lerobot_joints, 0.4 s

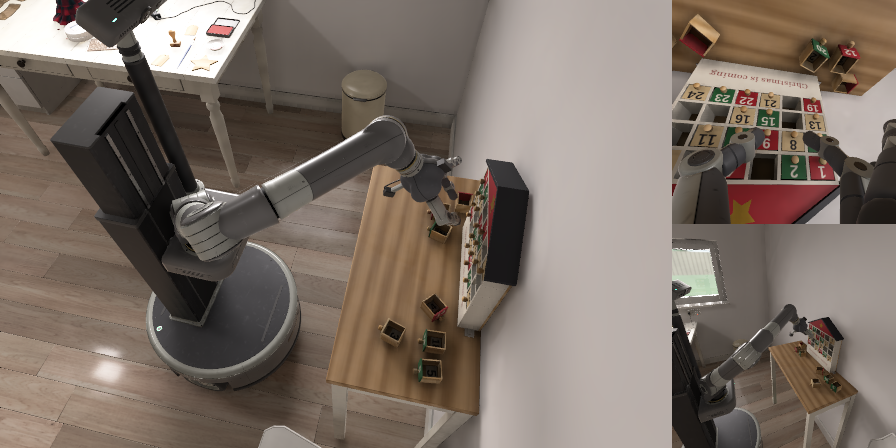R joints 52 48 101 86 -92 78 -76, 744 75 226, 64 12 -76, -16 99 2, 51, tips 0 -38 176, 30 124 157, 0 36 178, -30 123 158. Torso joints 463. Base. Camera 627 -616 1050, -14 56 -81, 97 24 -1
{"j1.pos": 51.6, "j2.pos": 47.5, "j3.pos": 100.7, "j4.pos": 85.7, "j5.pos": -91.6, "j6.pos": 77.8, "j7.pos": -75.8, "grip.pos": 34, "thumb_x.pos": 0.0, "thumb_y.pos": -38.5, "thumb_z.pos": 175.7, "index_x.pos": 30.3, "index_y.pos": 124.1, "index_z.pos": 157.3, "middle_x.pos": 0.0, "middle_y.pos": 36.0, "middle_z.pos": 177.9, "ring_x.pos": -30.3, "ring_y.pos": 123.4, "ring_z.pos": 158.3, "t1.pos": 463.0, "forward.pos": 0.0, "left.pos": 0.0, "turn_left.pos": 0.0}

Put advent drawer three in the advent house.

{"j1.pos": 66.3, "j2.pos": 51.5, "j3.pos": 105.5, "j4.pos": 99.6, "j5.pos": -94.8, "j6.pos": 72.4, "j7.pos": -66.6, "grip.pos": 33, "thumb_x.pos": 0.0, "thumb_y.pos": -38.6, "thumb_z.pos": 175.4, "index_x.pos": 30.3, "index_y.pos": 123.6, "index_z.pos": 157.8, "middle_x.pos": 0.0, "middle_y.pos": 36.0, "middle_z.pos": 177.9, "ring_x.pos": -30.3, "ring_y.pos": 125.0, "ring_z.pos": 156.7, "t1.pos": 463.8, "forward.pos": -0.1, "left.pos": 0.0, "turn_left.pos": 0.0}
